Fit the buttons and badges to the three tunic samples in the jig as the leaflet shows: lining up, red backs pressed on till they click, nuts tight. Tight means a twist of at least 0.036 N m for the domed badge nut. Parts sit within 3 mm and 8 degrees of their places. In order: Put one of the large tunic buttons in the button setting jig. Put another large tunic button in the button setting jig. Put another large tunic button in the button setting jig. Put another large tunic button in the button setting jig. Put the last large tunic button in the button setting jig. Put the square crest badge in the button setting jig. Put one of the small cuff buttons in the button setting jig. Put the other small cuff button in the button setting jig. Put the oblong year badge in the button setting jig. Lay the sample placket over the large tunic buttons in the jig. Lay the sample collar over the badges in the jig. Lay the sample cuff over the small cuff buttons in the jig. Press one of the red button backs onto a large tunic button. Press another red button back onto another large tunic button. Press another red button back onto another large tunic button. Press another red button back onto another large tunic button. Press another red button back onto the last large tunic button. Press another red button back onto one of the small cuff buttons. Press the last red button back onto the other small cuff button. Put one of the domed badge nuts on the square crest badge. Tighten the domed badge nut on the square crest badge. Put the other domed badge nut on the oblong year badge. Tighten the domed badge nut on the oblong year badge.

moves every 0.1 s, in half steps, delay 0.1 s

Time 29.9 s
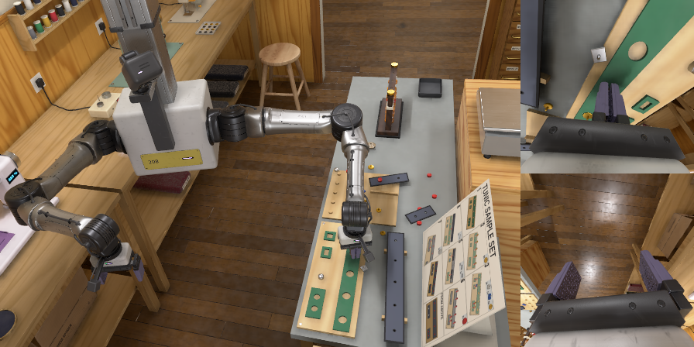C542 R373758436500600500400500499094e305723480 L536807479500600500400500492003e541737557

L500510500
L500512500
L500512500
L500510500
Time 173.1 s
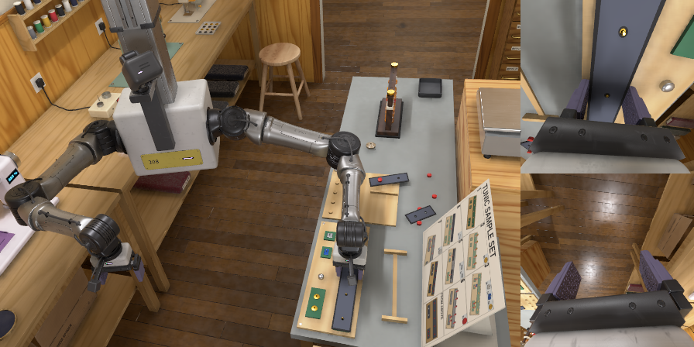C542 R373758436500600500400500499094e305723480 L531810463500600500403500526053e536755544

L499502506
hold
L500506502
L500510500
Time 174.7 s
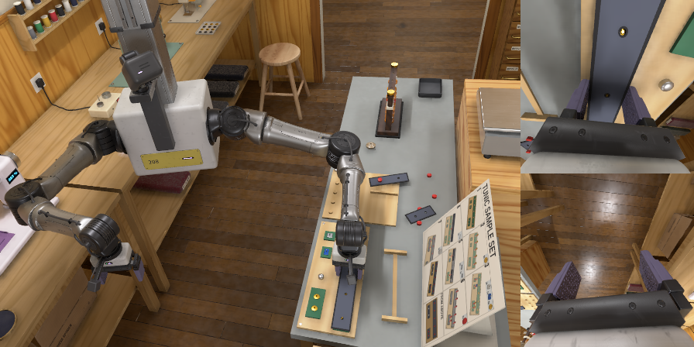C542 R373758436500600500400500499094e305723480 L530810463500600500403500526053e536755544

L503502497
L504502499
L503502503
L503502505
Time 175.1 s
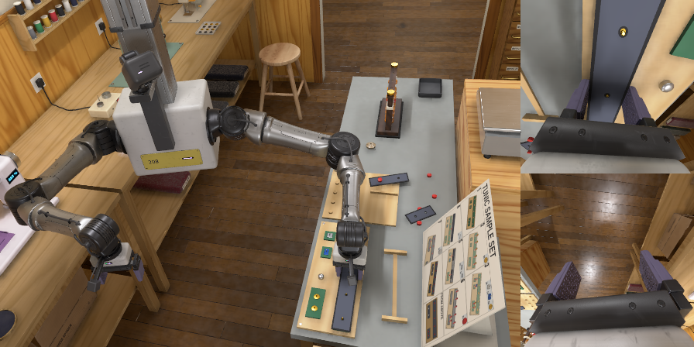C542 R373758436500600500400500499094e305723480 L531810463500600500403500526053e536755544

L501504504
L499504504
L497502503
L498504501
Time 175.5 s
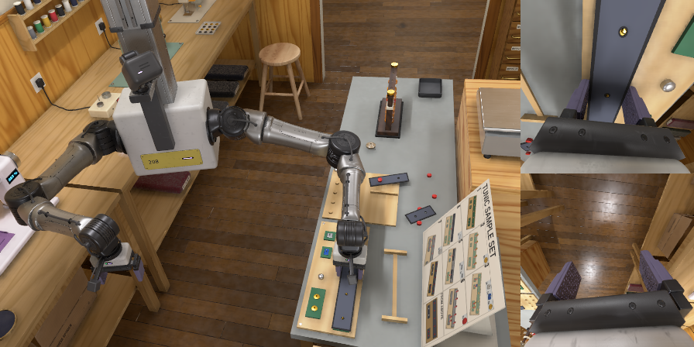C542 R373758436500600500400500499094e305723480 L531810463500600499403500526053e536755545

L498508500
L500508500
L500506500
hold
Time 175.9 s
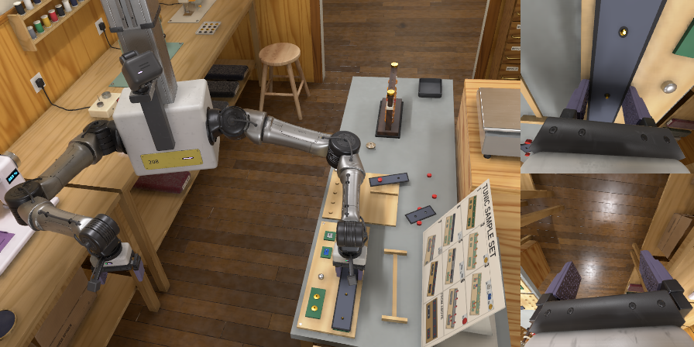C542 R373758436500600500400500499094e305723480 L531811463500600499403500526053e536755545

hold
L498500500
L498496500
L500490500
L500484498
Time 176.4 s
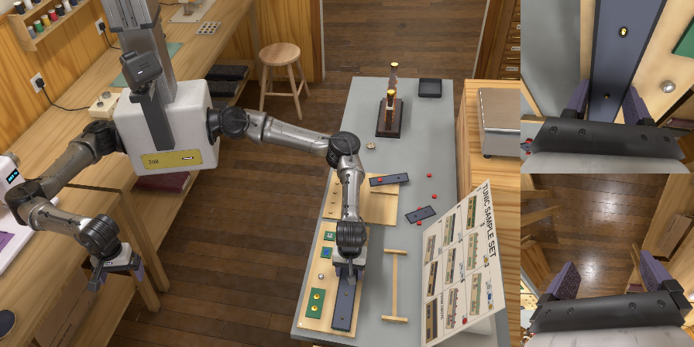C542 R373758436500600500400500499094e305723480 L530810463500600500403500526053e536755544

L500484498
L500488500
L500492500
L500496500
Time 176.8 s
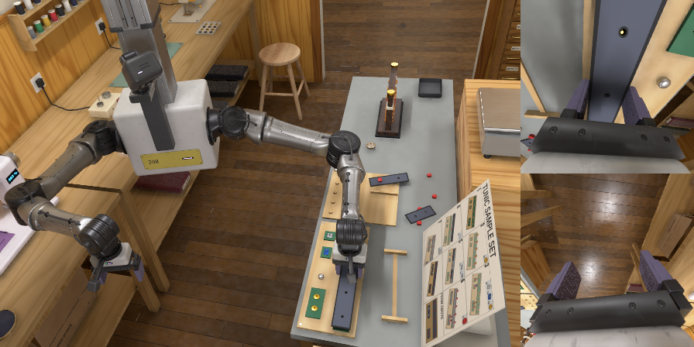C542 R373758436500600500400500499094e305723480 L530808463500600500403500526053e536754544

L500498500
hold
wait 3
L500488500
L504476499
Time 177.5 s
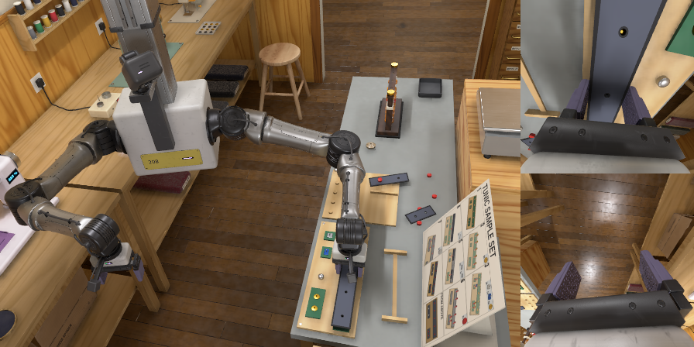C542 R373758436500600500400500499094e305723480 L530807463500600500403500526053e536754544

L516470496
L529474491
L554484480500498500500
L578494474500496500500e491500471
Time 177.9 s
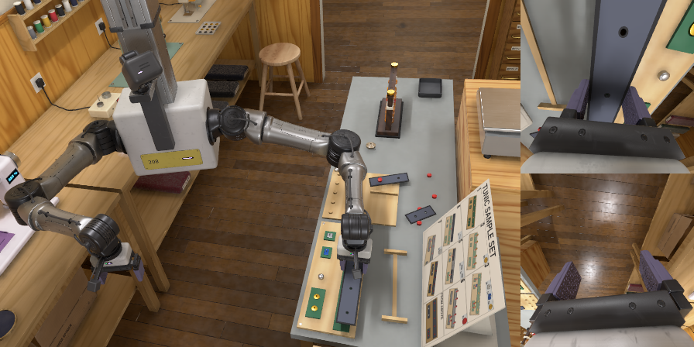C542 R373758436500600500400500499094e305723480 L535801462500600500403500526053e536753544

L594500470500496500500
L596502468500496500500
L585508472498496500500
L569514478499496498500
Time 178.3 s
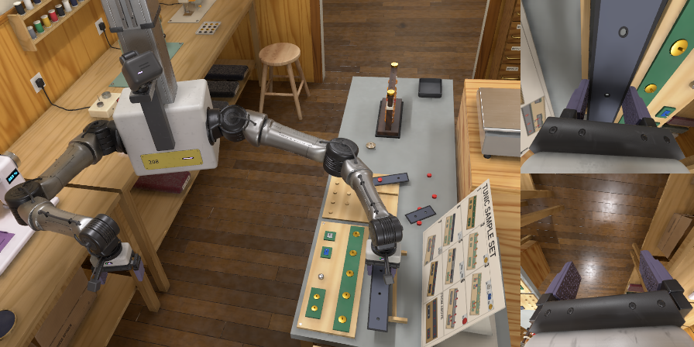C542 R373758436500600500400500499094e305723480 L555801455498600500403498523053e533754535

L543524486
L520532493
L507534498
L502530500
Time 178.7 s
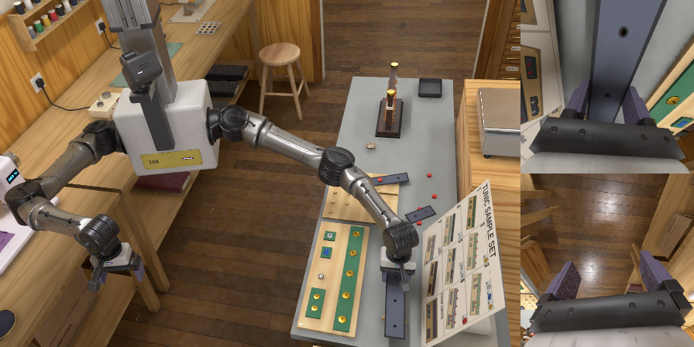C542 R373758436500600500400500499094e305723480 L563807452499600500402499522053e528756527

L500524500
L500518500
L500510500
L500504500
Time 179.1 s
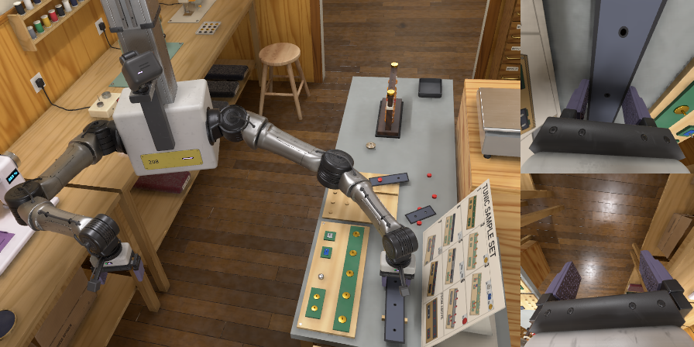C542 R373758436500600500400500499094e305723480 L563812453500600500402500522053e528758526

L500502500
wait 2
L500488500
L500472500
L496454501
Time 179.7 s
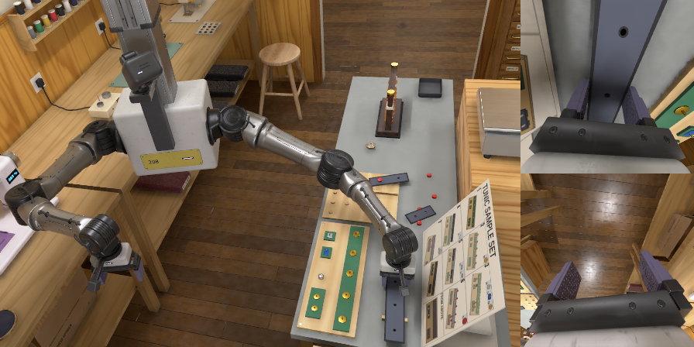C542 R373758436500600500400500499094e305723480 L563811453500600500402500522053e528758526

L489446503
L468462513500502500500
L441484521
L415498528501504502500e526488560
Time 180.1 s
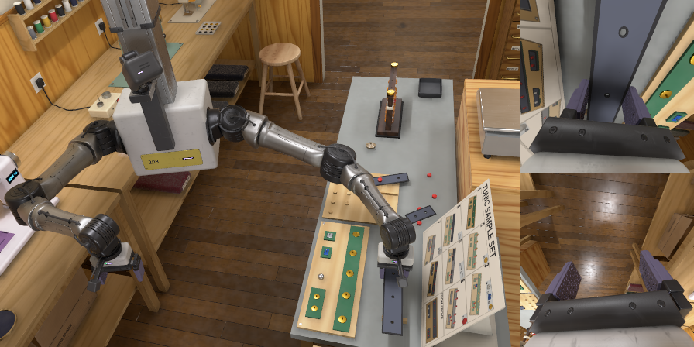C542 R373758436500600500400500499094e305723480 L560801453500600499402500522053e531755530

L399502535501506502500e525484556
L401504533e519490550
L412506530500504502500
L439510520
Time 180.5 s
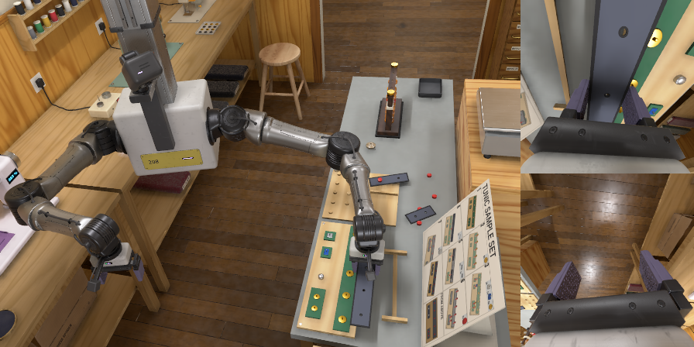C542 R373758436500600500400500499094e305723480 L540801460500600500403501525053e536752542

L469516511
L487518503
L496518501
L500516500
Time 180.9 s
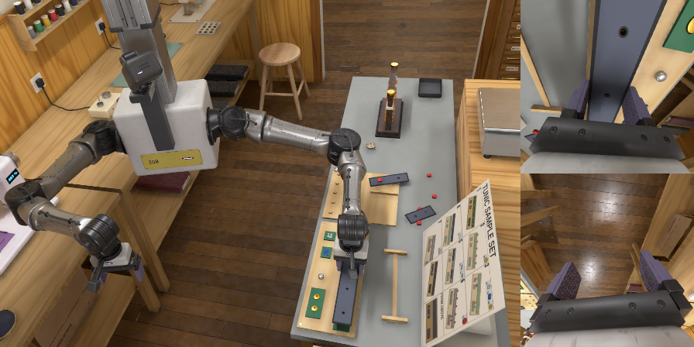C542 R373758436500600500400500499094e305723480 L531804463500600499403500526053e537752545

L500512500500502500500
hold
L500502500500500500500
hold
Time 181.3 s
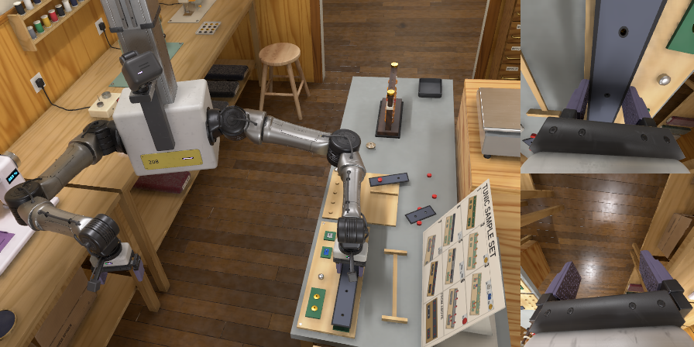C542 R373758436500600500400500499094e305723480 L531807463499600500404500527053e537753545

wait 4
L500500498
L500502498
L500506500
L500512500
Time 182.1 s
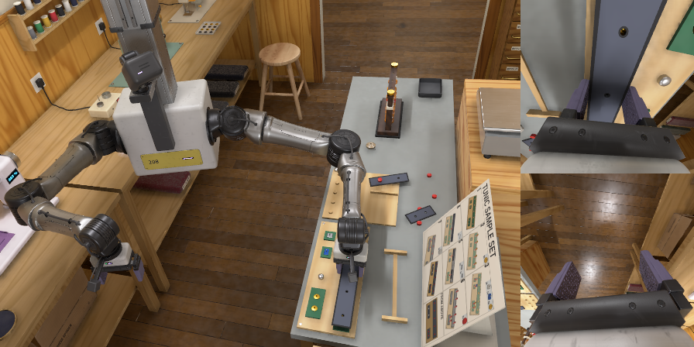C542 R373758436500600500400500499094e305723480 L531807463499600500404500527053e537753544

L500514500
L500514500
L500514500
L500516502
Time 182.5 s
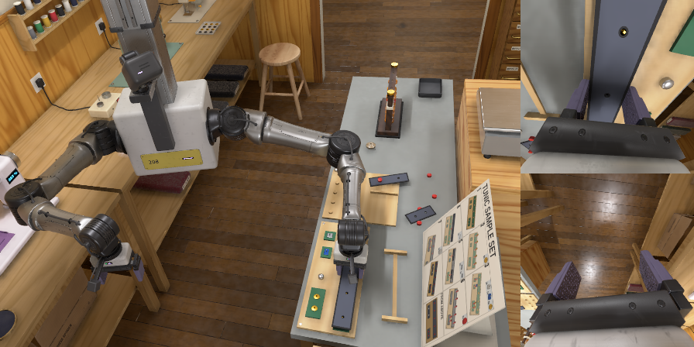C542 R373758436500600500400500499094e305723480 L531809463499600500404500527053e536754544

L500518502
hold
hold
hold
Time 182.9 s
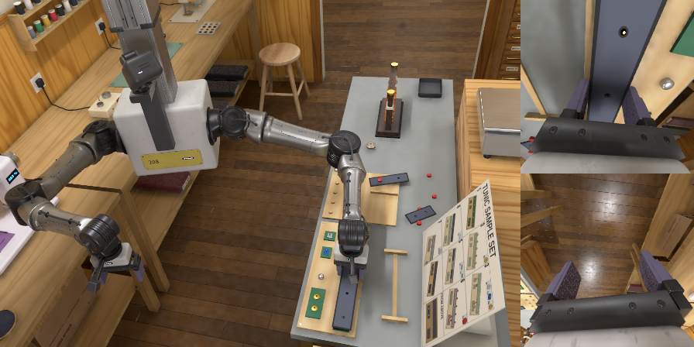C542 R373758436500600500400500499094e305723480 L531809463499600500404499527053e536754544

L498512501
L500506500
L500502500
L500500500
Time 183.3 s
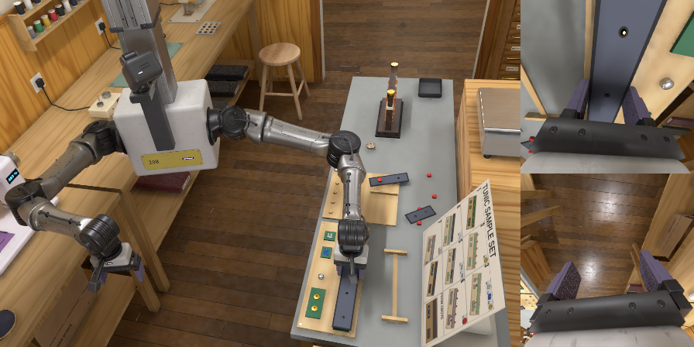C542 R373758436500600500400500499094e305723480 L531809463499600500404500527053e536754544

L500500500
L498500500
hold
L498500501
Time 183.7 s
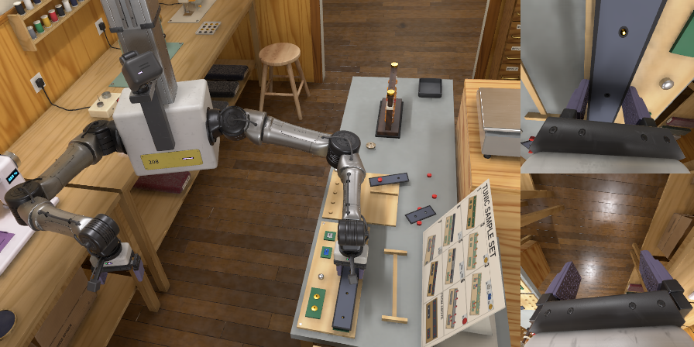C542 R373758436500600500400500499094e305723480 L531809463499600500404500527053e536754544

L498502501
L500506500
L500510500
L498512501
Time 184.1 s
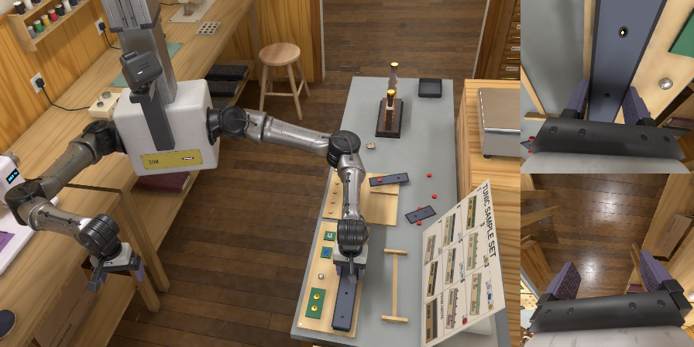C542 R373758436500600500400500499094e305723480 L531809463500600499404500527053e536754544

L498514501
L498518501
hold
hold
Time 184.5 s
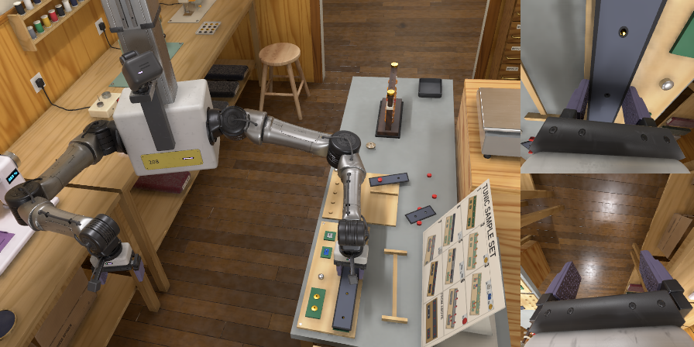C542 R373758436500600500400500499094e305723480 L531809463499600499404500527053e536754544

hold
L497514503
L497510503
L496504501
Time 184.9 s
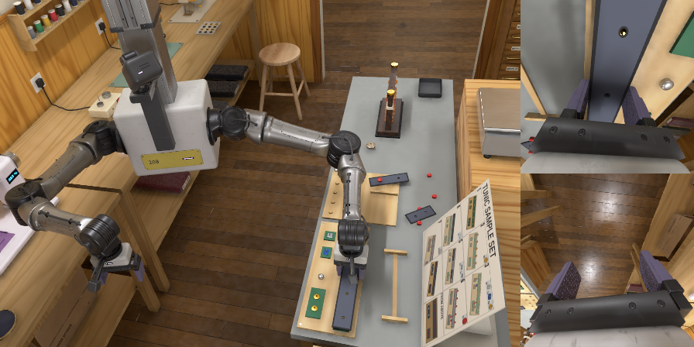C542 R373758436500600500400500499094e305723480 L531809463499600499404500527053e536754544

L496500501
L498498501
hold
L500498500
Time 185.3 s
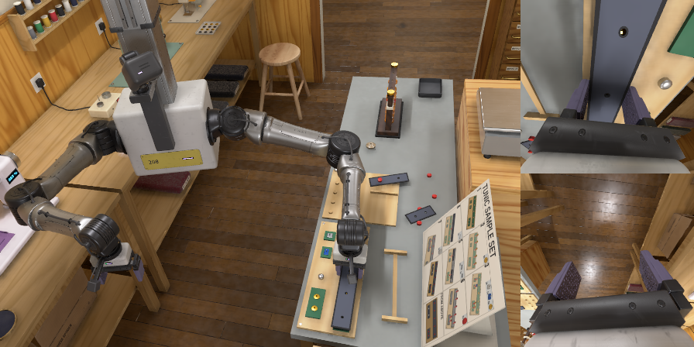C542 R373758436500600500400500499094e305723480 L531808463499600500404500527053e536754544

hold
hold
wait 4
L500502500
L500506500
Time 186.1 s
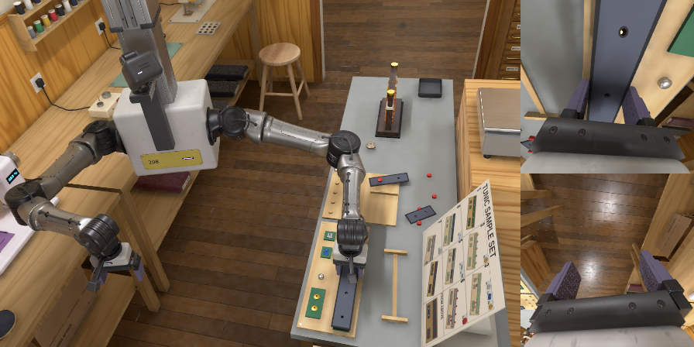C542 R373758436500600500400500499094e305723480 L531808463499600499404500527053e536754544

L502506500
L502506500
hold
hold
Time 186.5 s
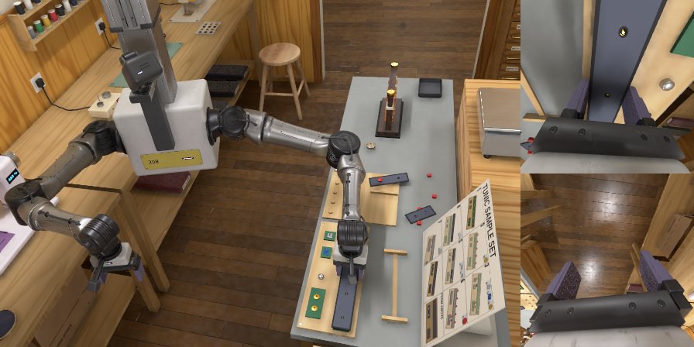C542 R373758436500600500400500499094e305723480 L531810463499600500404500527053e536754544

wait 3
L500502500
L500504500
L500506500
L500506500
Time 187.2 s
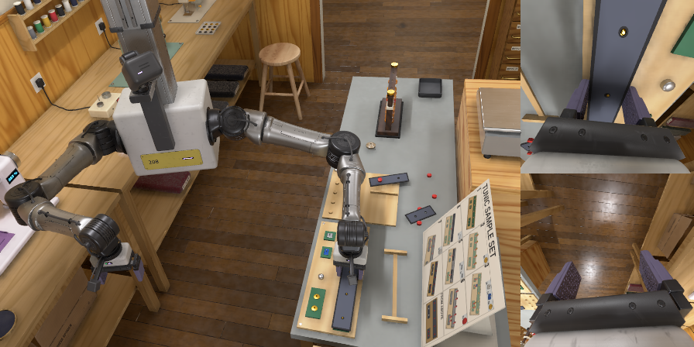C542 R373758436500600500400500499094e305723480 L531810463499600500404500527053e536755544

L500506500
hold
hold
hold
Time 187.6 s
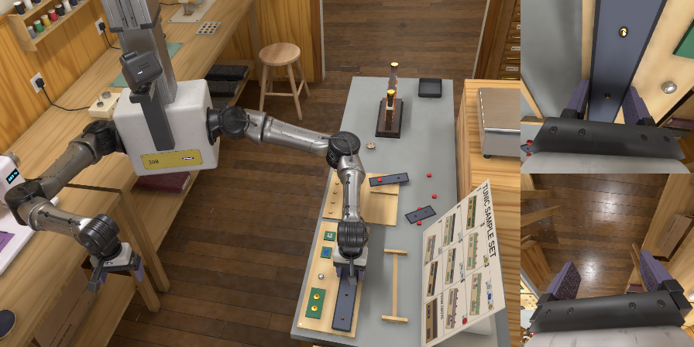C542 R373758436500600500400500499094e305723480 L531811463499600499404500527053e536755544

hold
L500502502500500500510
L500502502500500500505
hold
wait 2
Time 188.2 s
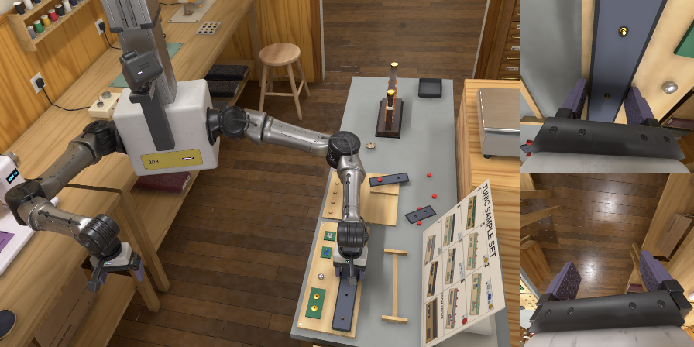C542 R373758436500600500400500499094e305723480 L531811463499600499404500527058e536755544

hold
L500494498
L500482500
L500462500500500500464
L500438500
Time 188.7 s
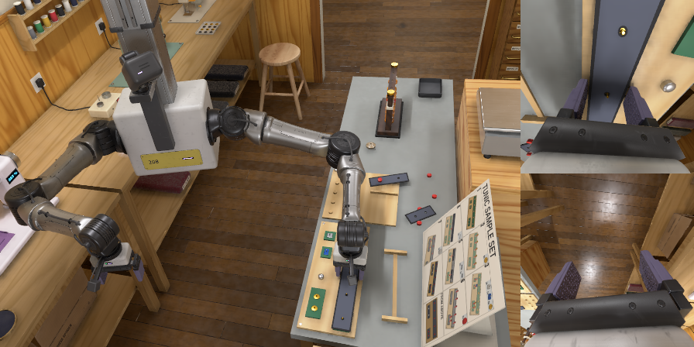C542 R373758436500600500400500499094e305723480 L531810463499600499404500527058e536754544

L503434505
L507450512502498499500
L513474532504498499500
L521490557504498499500
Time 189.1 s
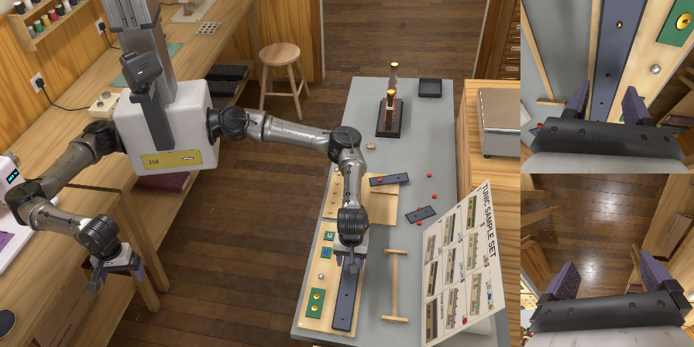C542 R373758436500600500400500499094e305723480 L532797464500600500403500526048e537751546

L534498578506496499500
L539500592507496498500
L542500599507496498500
L541500601509494498500
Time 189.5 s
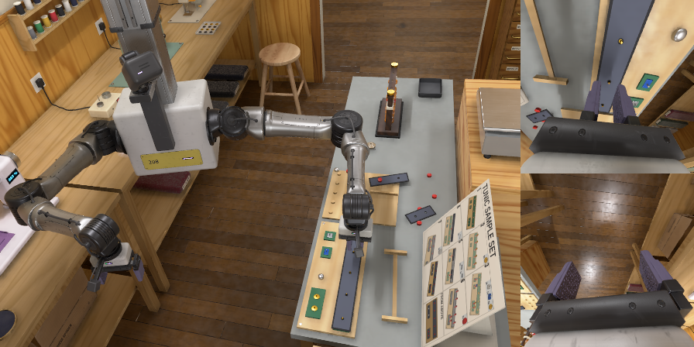C542 R373758436500600500400500499094e305723480 L538796480501600504403500524022e541741559

L543500601509494498500
L543500601507496498500
L543500603507496498500e489436569
L541498601509496496500
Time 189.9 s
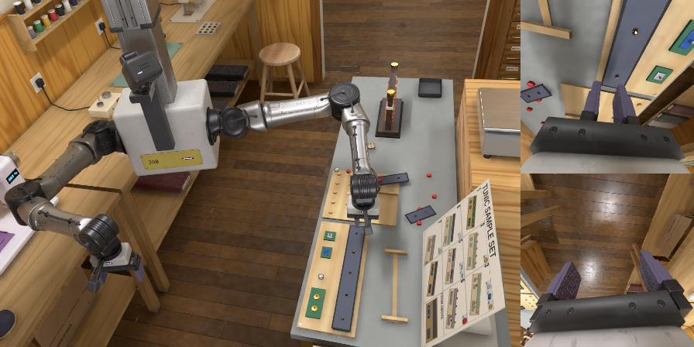C542 R373758436500600500400500499094e305723480 L547796502503600509402501520022e541725576

L541498601509496496500
L543500601507494498500
L543500601507494498500
L543500601507496496500
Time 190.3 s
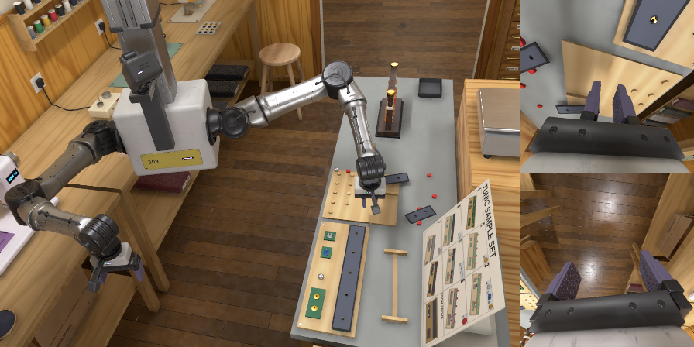C542 R373758436500600500400500499094e305723480 L556796524505599515401502517022e537713588

L541500601507496496500
L540500598509496496500
L538500590507496498500
L531504574505496497500e487490528
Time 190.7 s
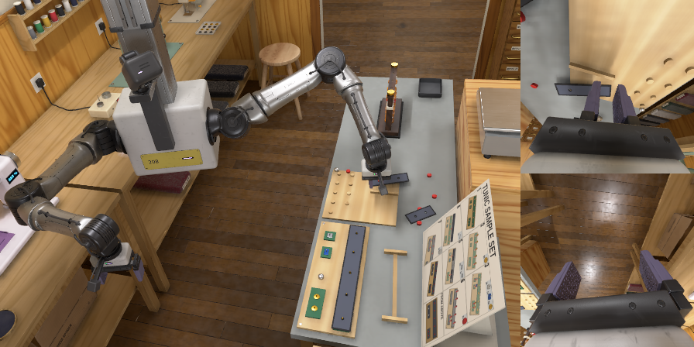C542 R373758436500600500400500499094e305723480 L566796547507598521401504514022e533705597

L524512553
L513518532502498499500
L506520516
L502522509502500500500
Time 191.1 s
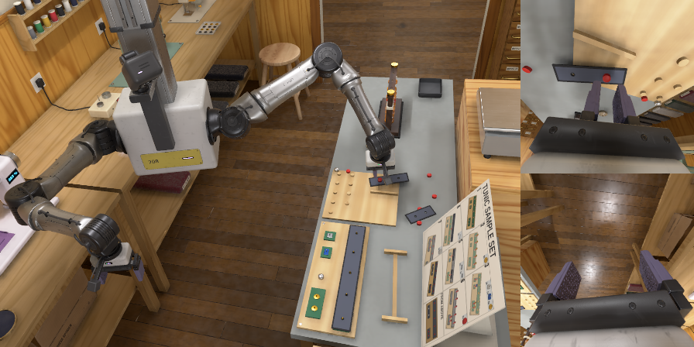C542 R373758436500600500400500499094e305723480 L571798559508597523401505512022e531703602

L501520504
L501514502
L501508502
hold
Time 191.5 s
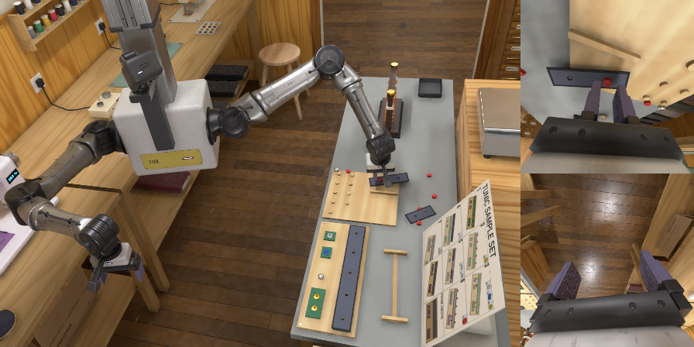C542 R373758436500600500400500499094e305723480 L571802560508597524401505512022e532705600

L500502500
hold
hold
hold
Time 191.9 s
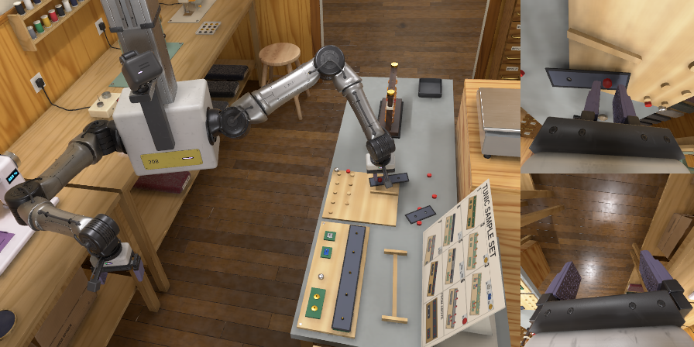C542 R373758436500600500400500499094e305723480 L571803561508597524401505512022e532705600

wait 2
L500502502499500498500
L499506504495500497500
L501516504
L502522507
L503524505
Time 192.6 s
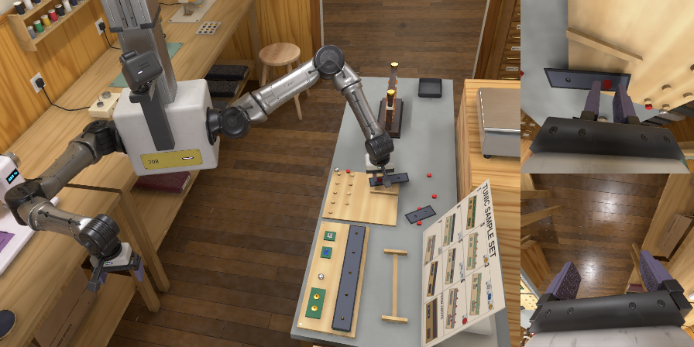C542 R373758436500600500400500499094e305723480 L571805561509597522401507512022e532705601

L501520504
L501514502
L501506502
hold
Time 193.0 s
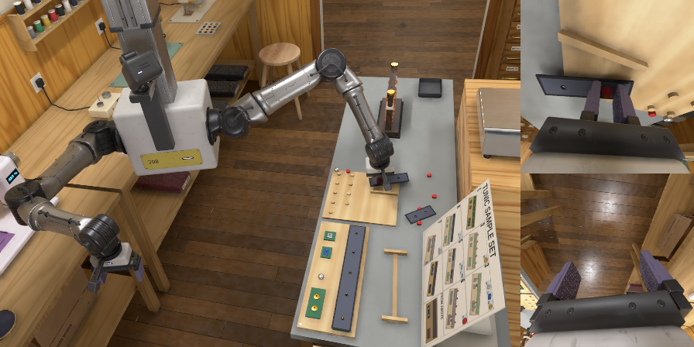C542 R373758436500600500400500499094e305723480 L572809562509597522401507512022e533707599

L500500500
L500500500500500500488
hold
hold
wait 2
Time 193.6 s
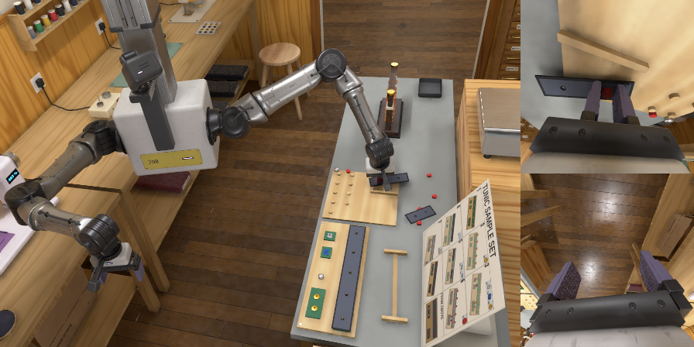C542 R373758436500600500400500499094e305723480 L572809562509597522401507512017e533707599

hold
L500498500
L499488498500500500495
L495474495
L485460492496500501500
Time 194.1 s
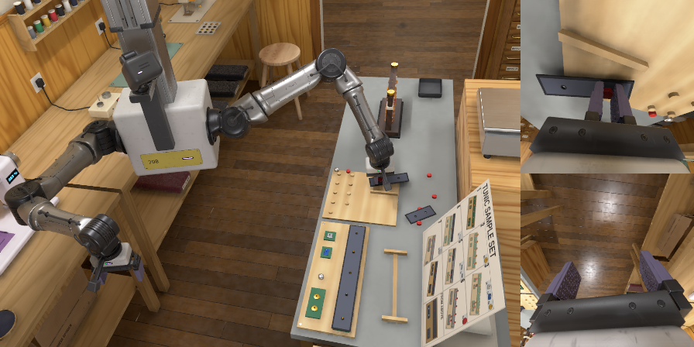C542 R373758436500600500400500499094e305723480 L572808562509597522401507512015e533707600

L473458491491500504500
L449476500479500509500
L428502507472500514500
L438522509474500512500
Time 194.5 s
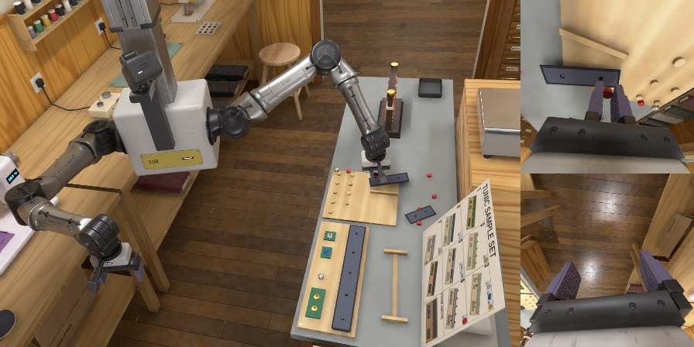C542 R373758436500600500400500499094e305723480 L565801561506599514401505511015e528702606

L460534504484500508500
L482536500491500504500e504522509
L496534499
L500528500
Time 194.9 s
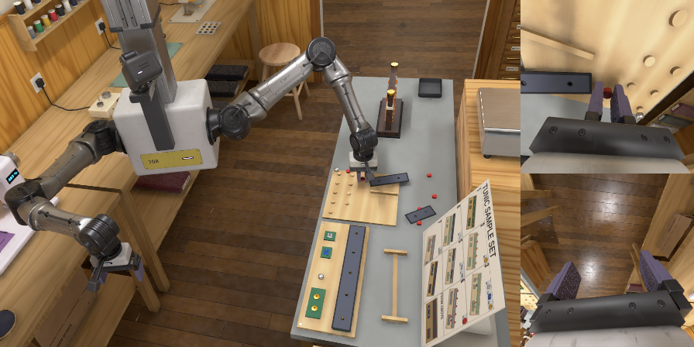C542 R373758436500600500400500499094e305723480 L556807562500600500401500511015e526704612

L500522502
L500512500
L500506500
hold
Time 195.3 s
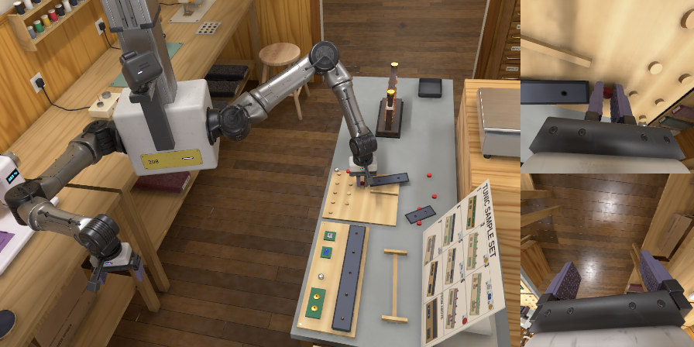C542 R373758436500600500400500499094e305723480 L556812562500600500401500511015e528706611

hold
L500502500500500500510
L500502500500500500506
hold
hold
